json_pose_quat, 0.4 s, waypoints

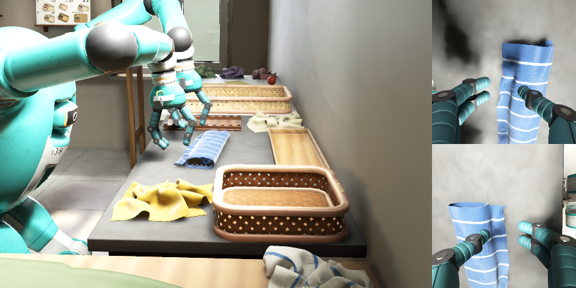R 455 -75 56, 14 -1 -99, -98 13 -14, 40, tips 0 -29 145, 12 28 147, -12 28 146. L 483 104 64, 15 -1 -99, 98 -13 15, 40, tips 0 29 145, 12 -28 147, -12 -28 147. Base. Camera 609 -1269 391, -4 96 -27, 100 4 0
{"right": {"position": [0.455, -0.075, 0.056], "rotation": [0.052, -0.659, 0.749, -0.050], "gripper": 0.040, "thumb": [0.000, -0.029, 0.145], "index": [0.012, 0.028, 0.147], "middle": [-0.012, 0.028, 0.146]}, "left": {"position": [0.483, 0.104, 0.064], "rotation": [0.050, 0.750, 0.657, 0.053], "gripper": 0.040, "thumb": [0.000, 0.029, 0.145], "index": [0.012, -0.028, 0.147], "middle": [-0.012, -0.028, 0.147]}, "base": [0.000, 0.000, 0.000]}

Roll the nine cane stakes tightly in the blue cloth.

{"right": {"position": [0.465, -0.073, 0.056], "rotation": [0.043, -0.659, 0.750, -0.043], "gripper": 0.049, "thumb": [0.000, -0.034, 0.145], "index": [0.012, 0.033, 0.147], "middle": [-0.012, 0.032, 0.146]}, "left": {"position": [0.493, 0.102, 0.062], "rotation": [0.041, 0.751, 0.658, 0.042], "gripper": 0.049, "thumb": [0.000, 0.034, 0.145], "index": [0.012, -0.033, 0.147], "middle": [-0.012, -0.032, 0.147]}, "base": [-0.001, 0.001, 0.000]}
